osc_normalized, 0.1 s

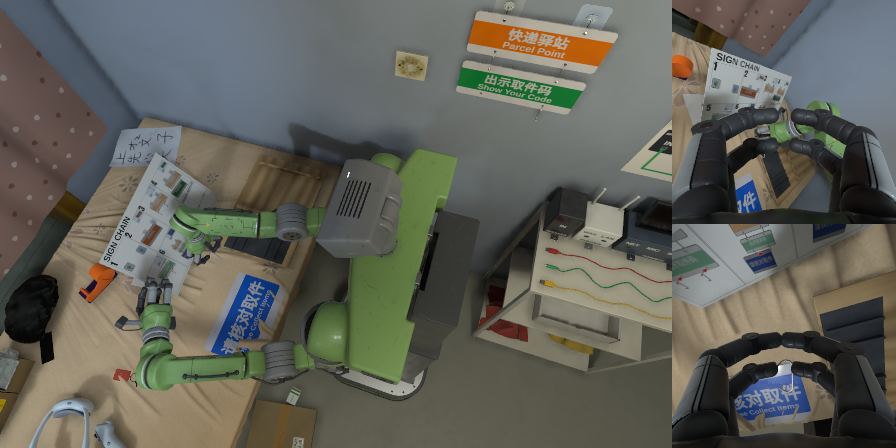R 640 14 116, 10 4 -99, -28 -96 -7, 0, tips 18 -9 131, 18 4 130, -18 15 131, -18 -15 130. L 602 209 383, 62 -74 -25, -43 -59 69, 11, tips 18 14 130, 18 -13 131, -18 -13 130, -18 14 131. Base. Camera -37 332 1416, 20 -38 -90, -94 -32 -7

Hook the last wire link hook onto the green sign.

[-0.004, -0.008, 0.051, 0.019, -0.007, -0.072, 0.99, 0.000, 0.000, 0.000, 0.000, 0.000, 0.000, 0.000, 0.000, 0.000, 0.000, 0.000, 0.000, -0.005, 0.006, -0.006, -0.030, 0.029, -0.029, 0.83, 0.000, 0.000, 0.000, 0.000, 0.000, 0.000, 0.000, 0.000, 0.000, 0.000, 0.000, 0.000, 0.000, 0.000, 0.000]
